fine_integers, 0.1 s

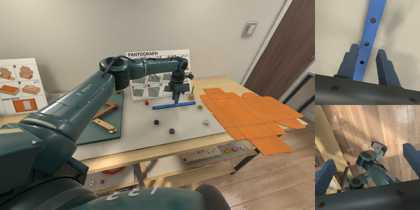R 248 -431 112, 0 0 -100, -84 -55 0, 110. L 615 140 58, 0 0 -100, -82 -58 0, 31. Base. Camera 108 34 427, 72 31 -63, 40 -92 0
24764,-43094,11168,-27619,14928,1,11000,61540,14013,5841,-27886,14468,-40,3076,0,0,0

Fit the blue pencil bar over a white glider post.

24743,-43069,11215,-27616,14925,3,11000,61714,13936,5911,-27849,14540,-26,3075,-1,10,-2
